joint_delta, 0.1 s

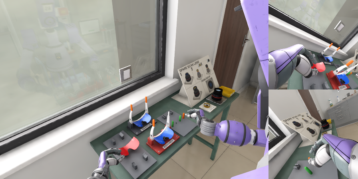R joints -1 34 -7 113 -36 -71 153, 427 -425 75, 87 -16 -46, -18 -98 1, 16, tips 16 32 124, 24 62 126, 6 63 126, -10 40 66. L joints 42 28 -23 76 97 -53 5, 536 82 116, -17 -89 -42, -98 19 0, 16, tips 15 -31 124, 23 -62 125, 6 -62 125, -10 -40 66. Torso joints 509. Base. Camera 137 398 759, 57 -64 -51, -77 -64 -6

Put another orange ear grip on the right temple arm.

R505459529437470572503500t500500500i500500500m500499500r500500500 L501500499499499500500501t500500500m500500500r500500500 B500500500
